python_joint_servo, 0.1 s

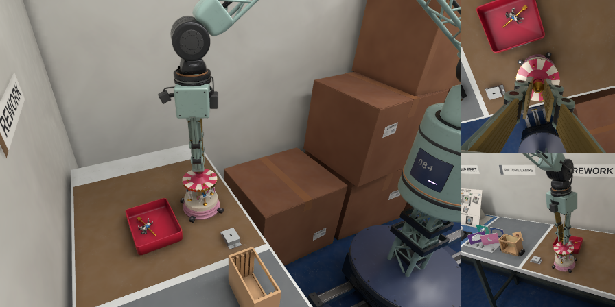R joints 13 49 81 0 50 -170, 918 -198 176, 0 0 -100, -39 -92 0, 21. Torso joints 160. Camera 1135 501 668, -35 -77 -54, -91 42 0
arm.servo_j([0.220, 0.854, 1.412, 0.001, 0.874, -2.963])
arm.gripper.move(0.021)
torso.move(0.160)

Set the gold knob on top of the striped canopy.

arm.servo_j([0.220, 0.857, 1.414, 0.001, 0.870, -2.962])
arm.gripper.move(0.011)
